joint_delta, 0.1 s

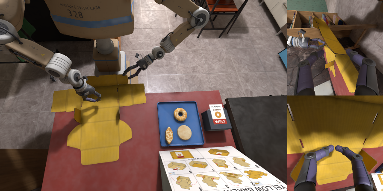R joints 90 1 -112 76 -55 0 71, 432 -21 41, 13 20 -97, -10 98 19, 2, tips 0 -11 143, 0 7 143. L joints 31 70 -94 122 13 3 37, 279 165 55, 43 -81 -40, -19 36 -91, 59, tips 0 38 146, 0 -38 147. Torso joints 570. Base. Camera 713 211 800, -37 6 -93, 5 100 5

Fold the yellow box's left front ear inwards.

R487498494490510494492503t500500502i500502504 L499462502504501456493507t500504500i500497500 B500500500
